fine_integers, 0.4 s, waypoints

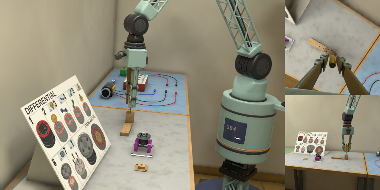R 671 -271 107, 0 0 -100, -54 -84 0, 36. Base. Camera 1839 758 584, -74 -61 -28, -65 76 7
67119,-27075,10726,30135,-8819,1,3596,0,0,0

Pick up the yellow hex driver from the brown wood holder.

67021,-27003,10774,30131,-8819,44,3,3,3,2
